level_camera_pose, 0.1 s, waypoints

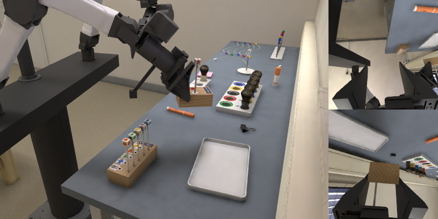R 60 322 724, 76 64 10, -13 0 99, 60. L -91 299 1048, -27 63 -72, 94 -1 -35, 75. Camera 1246, 0 46 89, 100 0 0
R515580431576564510487500599060 L477575512473563428594499465075

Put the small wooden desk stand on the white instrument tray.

R518580428577564504495500600049 L477575512475564427594498466075
